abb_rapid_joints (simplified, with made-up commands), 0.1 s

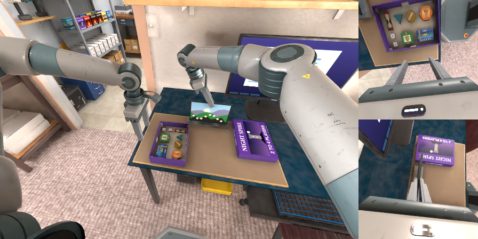R joints 100 -6 -112 54 -86 103 -36, 709 -36 154, 1 -50 -87, -100 -3 0, 7. L joints 112 48 -119 123 96 -72 -17, 506 251 117, 0 0 -100, -100 -5 0, 75. Torso joints 610. Base. Camera 137 18 588, 70 14 -70, 19 -98 0
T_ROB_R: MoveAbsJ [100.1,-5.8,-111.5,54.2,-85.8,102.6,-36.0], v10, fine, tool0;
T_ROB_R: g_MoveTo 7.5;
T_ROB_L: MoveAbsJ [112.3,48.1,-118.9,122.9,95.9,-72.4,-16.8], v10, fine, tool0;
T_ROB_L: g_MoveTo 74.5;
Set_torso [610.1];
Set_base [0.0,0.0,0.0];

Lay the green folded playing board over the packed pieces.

T_ROB_R: MoveAbsJ [102.5,-3.7,-108.7,56.9,-83.0,103.7,-33.0], v150, fine, tool0;
T_ROB_R: g_MoveTo 0.3;
T_ROB_L: MoveAbsJ [112.4,48.1,-118.9,123.0,95.9,-72.4,-16.7], v10, fine, tool0;
